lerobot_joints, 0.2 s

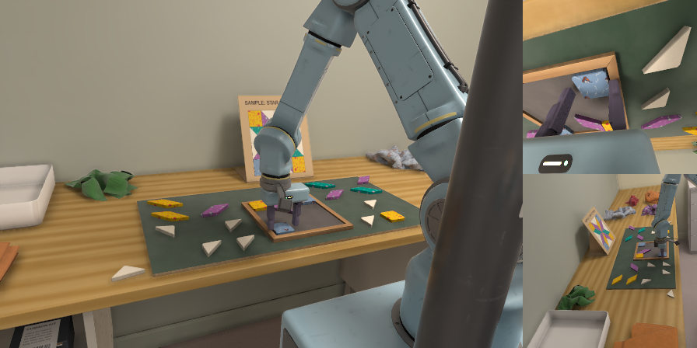R joints 0 37 19 125 -37 25 37, 457 102 38, 0 0 -100, 0 100 0, 52. Torso joints 434. Base. Camera -214 424 405, 87 -37 -32, -38 -92 4
{"j1.pos": 0.3, "j2.pos": 36.9, "j3.pos": 18.5, "j4.pos": 125.4, "j5.pos": -36.9, "j6.pos": 25.1, "j7.pos": 37.0, "grip.pos": 73, "t1.pos": 434.0, "forward.pos": 0.0, "left.pos": 0.0, "turn_left.pos": 0.0}

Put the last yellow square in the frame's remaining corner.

{"j1.pos": 2.4, "j2.pos": 35.3, "j3.pos": 20.2, "j4.pos": 125.5, "j5.pos": -36.3, "j6.pos": 27.2, "j7.pos": 34.6, "grip.pos": 73, "t1.pos": 434.0, "forward.pos": 0.0, "left.pos": 0.1, "turn_left.pos": 0.0}
